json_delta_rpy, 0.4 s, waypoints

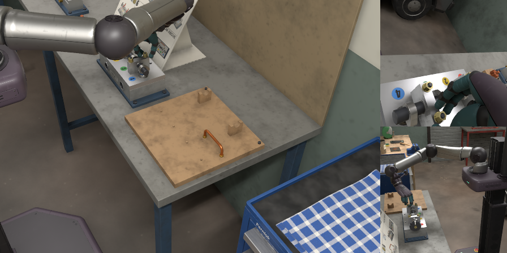R 553 50 118, 1 0 -100, -63 77 0, 20, tips 15 29 125, 24 64 126, 6 64 125, -10 40 66, -21 39 59. Base. Camera -12 -1066 971, 41 60 -69, 84 -53 3

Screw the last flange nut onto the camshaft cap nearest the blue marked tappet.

{"arm": {"position": {"x": 0.3, "y": 1.6, "z": 2.3}, "rotation": {"roll": 0.1, "pitch": 0.4, "yaw": 34.5}, "grip": 0.22, "thumb": {"thumb_x": 0.2, "thumb_y": 0.0, "thumb_z": 0.0}, "middle": {"middle_x": 0.0, "middle_y": -0.2, "middle_z": -0.1}, "ring": {"ring_x": -0.1, "ring_y": 0.7, "ring_z": -0.2}, "little": {"little_x": 0.3, "little_y": -0.2, "little_z": -0.5}}, "base": {"forward": -0.1, "left": 0.0, "turn_left": 0.0}}
